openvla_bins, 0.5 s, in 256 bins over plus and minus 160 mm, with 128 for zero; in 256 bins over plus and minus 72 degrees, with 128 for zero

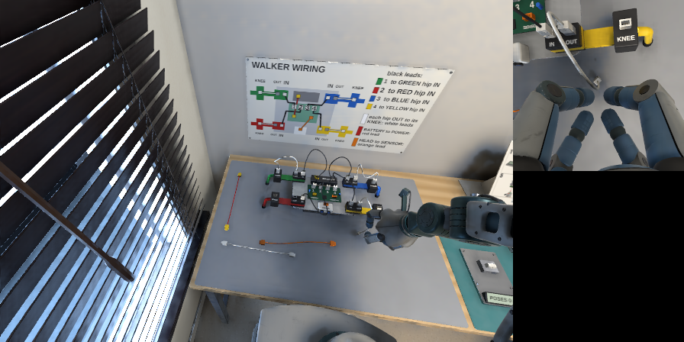R 377 191 766, -9 32 94, 50 84 -23, 19, tips 0 -20 157, 22 0 157, 0 18 158, -22 0 158. Base. Camera 805, 0 -66 -75

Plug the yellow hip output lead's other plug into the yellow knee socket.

125 143 171 128 128 128 31 128 128 128 128 128 128 128 128 128 128 128 128 128 128 128
